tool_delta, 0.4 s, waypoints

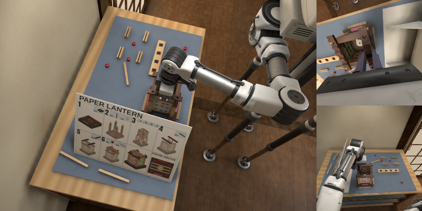R 107 840 455, -1 100 0, -22 0 -98, 17. Base. Camera 1852, 9 90 43, 100 -10 0

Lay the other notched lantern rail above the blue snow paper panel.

R499500510500500500483 B500500500
